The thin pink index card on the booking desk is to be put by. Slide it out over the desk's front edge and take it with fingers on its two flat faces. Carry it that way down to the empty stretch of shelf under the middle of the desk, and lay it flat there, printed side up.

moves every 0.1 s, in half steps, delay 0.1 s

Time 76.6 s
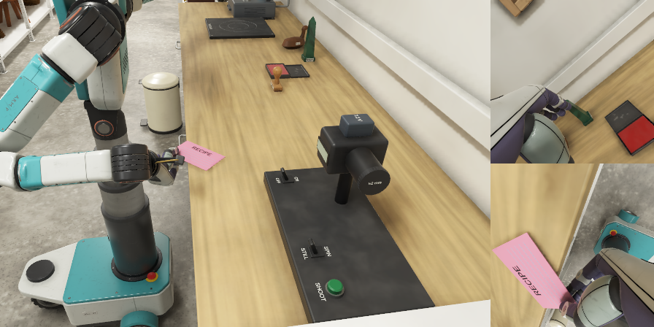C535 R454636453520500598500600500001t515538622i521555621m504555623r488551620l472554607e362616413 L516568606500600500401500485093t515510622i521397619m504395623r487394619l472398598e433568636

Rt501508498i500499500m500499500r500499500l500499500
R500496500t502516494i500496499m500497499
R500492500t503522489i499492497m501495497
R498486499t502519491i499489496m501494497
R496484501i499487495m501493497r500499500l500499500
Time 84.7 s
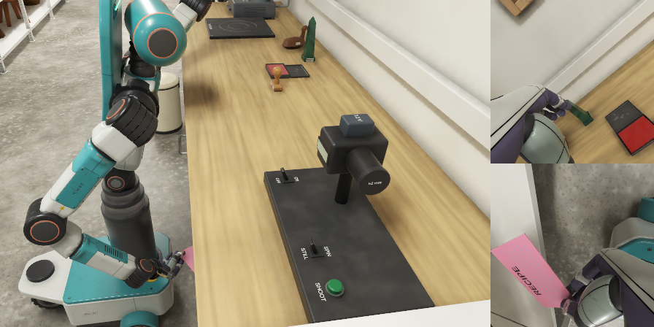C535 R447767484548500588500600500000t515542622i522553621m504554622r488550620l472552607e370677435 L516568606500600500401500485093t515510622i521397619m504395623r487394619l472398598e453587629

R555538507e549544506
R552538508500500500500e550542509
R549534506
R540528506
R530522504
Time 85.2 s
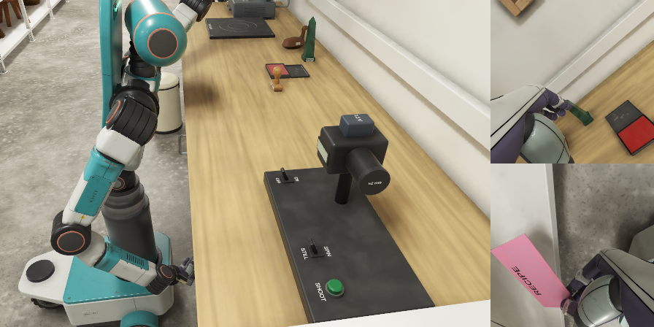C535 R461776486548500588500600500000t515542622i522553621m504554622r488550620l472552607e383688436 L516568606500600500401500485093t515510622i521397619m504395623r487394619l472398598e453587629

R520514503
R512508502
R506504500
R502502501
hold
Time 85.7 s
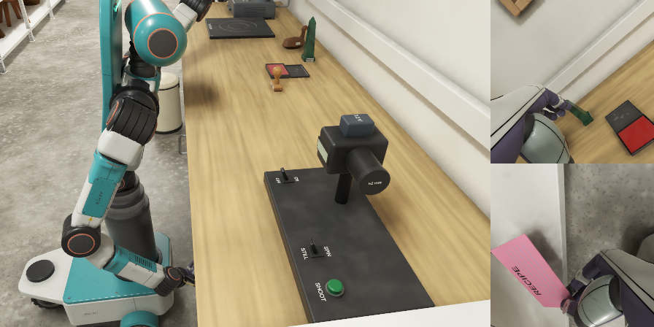C535 R466779486548500588500600500000t515542622i522553621m504554622r488550620l472552607e388692438 L516568606500600500401500485093t515510622i521397619m504395623r487394619l472398598e453587629

hold
R500504500
R502512501
R504522499
R504528499t501516493m501494497e524514504
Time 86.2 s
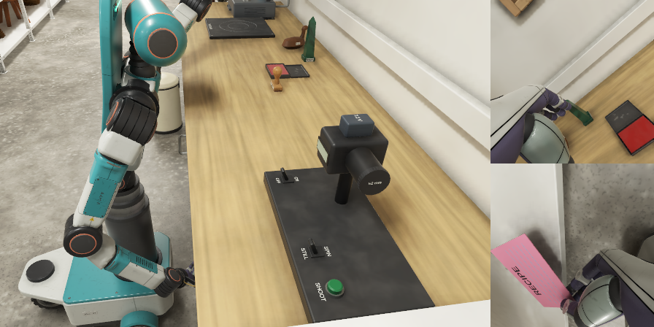C535 R466781486548500588500600500000t515542622i522553621m504554622r488550620l472552607e389693439 L516568606500600500401500485093t515510622i521397619m504395623r487394619l472398598e453587629

R504530501e527514501
R503528499t501512495i499491497m500495498e525512502
R501520498t500504498i499497499m500498499e518508504
R500512500t500499500i500501500m499500500e509506503
Rm500501500r500501500l500501500 Le496494501
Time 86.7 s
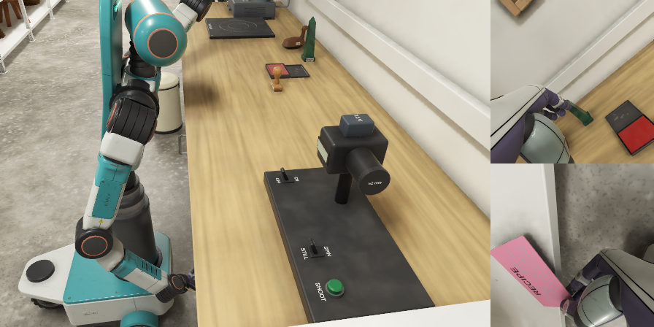C535 R467788486548500588500600500000t515540622i522553621m504554622r488550620l472552607e396696440 L516568606500600500401500485093t515510622i521397619m504395623r487394619l472398598e453587629

Rr500502500l500502500
Rt500500499i500501501m500501500
Rt500497500i500503501m500503500r500504500l500504501
Rt500493500i500508502m500507500r500510501l500508501
Rt500490500i499511502m500510500r500513501l500512501
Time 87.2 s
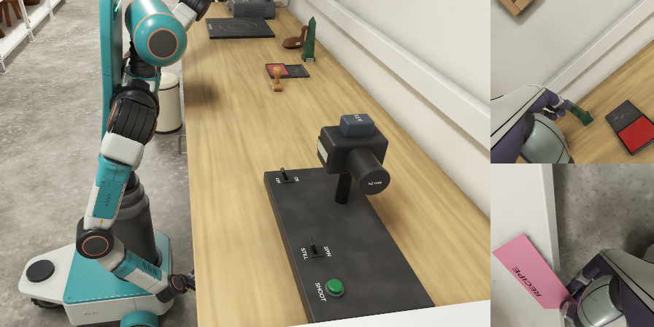C535 R467789486548500588500600500004t515538622i522557622m503557622r488553620l472555607e396696440 L516568606500600500401500485093t515510622i521397619m504395623r487394619l472398598e452586629

R498500495500502500500t500489500i499511501m500512500r500513500l500511501
R493500489500504500500t500489500i499511500m500512500r500514500l500510500
R488500481500508500500r500510499l501508500
R484500473500512500500m501504500l500508499
R482502473500512500500
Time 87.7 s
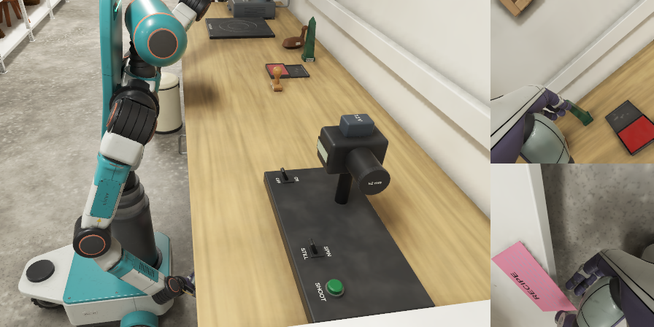C535 R465789484551500586500600500032t515525622i521571623m503572623r488571620l472570608e394696441 L516568606500600500401500485093t515510622i521397619m504395623r487394619l472398598e452587629

R483506475500512500500
R487518483500512500500l500501500
R495526490500510500500
R499522497500508500500
R498516499500506500500
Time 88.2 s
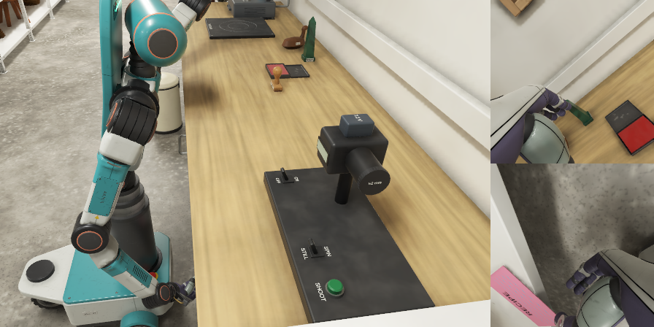C535 R462793478561500579500600500035t515523622i521573623m504573623r488574619l472575608e393696445 L516568607500600500401500485093t515510622i521397619m504395623r487394619l472398598e452587629

R500508500
hold
hold
R506500502
R516500503
R527498507
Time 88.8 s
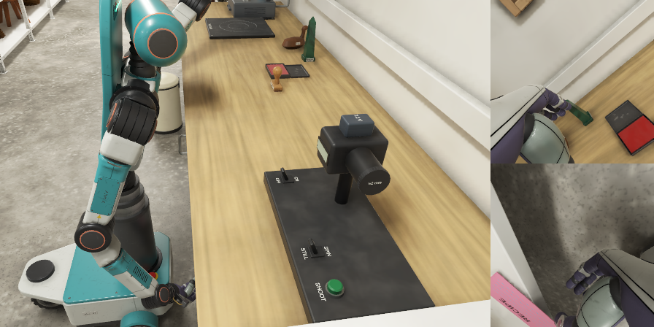C535 R463795478562500578500600500035t515523622i521573623m504573623r488574619l472575608e394697447 L516568606500600500401500485093t515510622i521397619m504395623r487394619l472398598e452587629

R538498511
R546496514
R547496517
R549498517
R547500517
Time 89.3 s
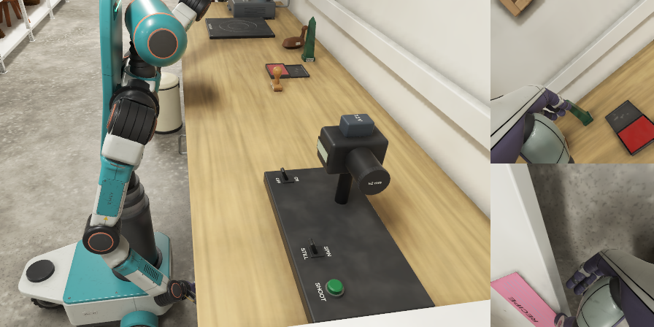C535 R473794481562500578500600500036t515522622i521573623m504573623r488574619l472575608e400699447 L516568606500600500401500485093t515510622i521397619m504395623r487394619l472398598e452587629

R536500513
R522500510
R509500503
Rt501502499
hold
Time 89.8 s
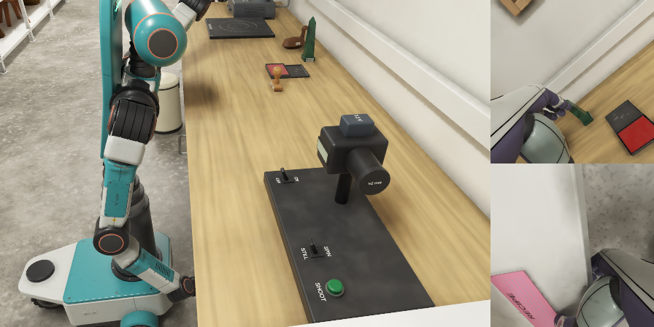C535 R481794485562500578500600500037t515521622i521573623m504573623r488574619l472575608e405701448 L516568606500600500401500485093t515510622i521397619m504395623r487394619l472398598e452587629

Rt501503499
R498500499
R490498499
R478496496
R455494489t500503500
R435492481
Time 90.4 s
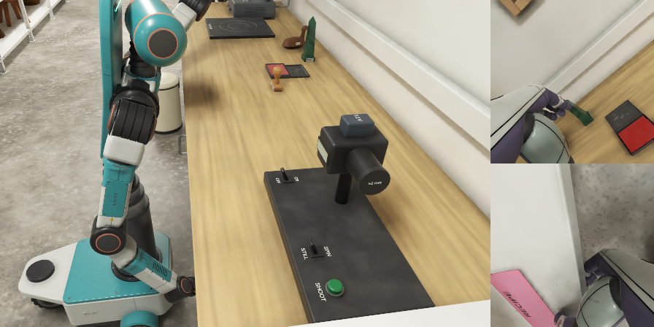C535 R478794484562500578500600500035t516523621i521573623m504573623r488574619l472575608e403701447 L516568607500600500401500485093t515510622i521397619m504395623r487394619l472398598e452587629

R425486472t499501500
R423480465t499499500
R428470458e442466473
R439462457t500498500e445462468
R457468466
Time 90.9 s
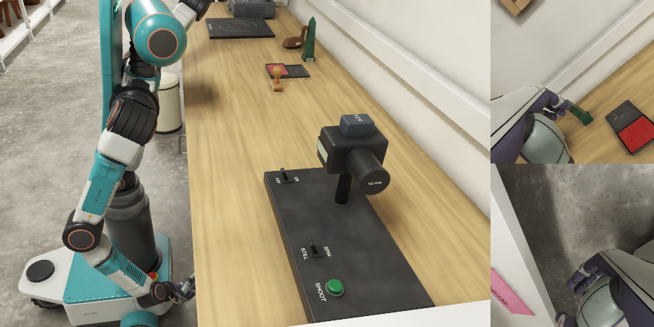C535 R458788474562501578500600500034t515524622i521573623m504573623r488574619l472575608e388693443 L516568607500600500401500485093t515510622i521397619m504395623r487394619l472398598e452586629

R474480478
R487490489
hold
hold
hold
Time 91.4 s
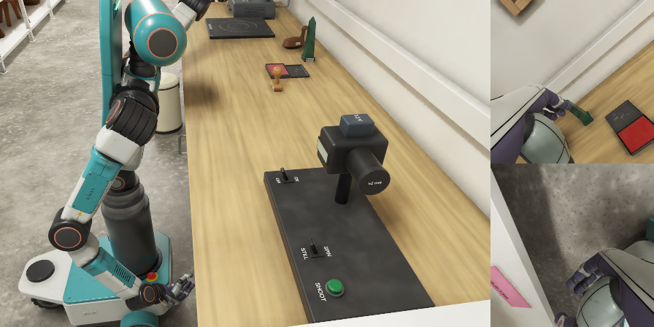C535 R453784470562500578500600500035t515522622i521573623m504573623r488574619l472575608e382688440 L516568606500600500401500485093t515510622i521397619m504395623r487394619l472398598e452586629

hold
hold
hold
hold
hold
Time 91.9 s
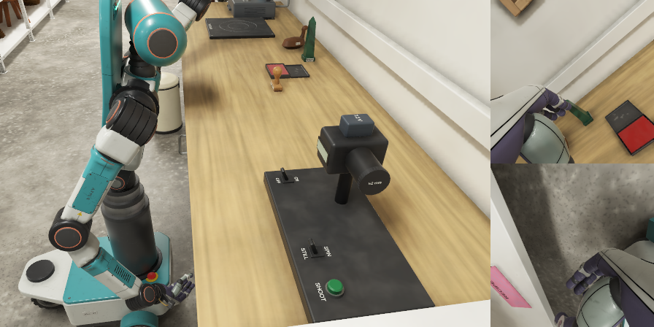C535 R453784470562500578500600500035t515522622i521573623m504573623r488574619l472575608e382688440 L516568606500600500401500485093t515510622i521397619m504395623r487394619l472398598e452586629

done
